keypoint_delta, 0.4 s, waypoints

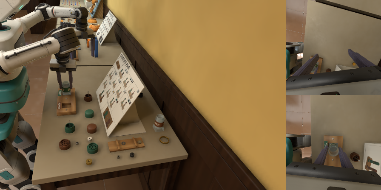R -376 623 1065, -3 99 14, 98 0 18, 45. L -326 509 1268, 0 100 0, 78 0 63, 128. Base. Camera 693, 6 51 86, 99 -11 0

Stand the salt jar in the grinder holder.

R500504500489500498511500503 L501500499
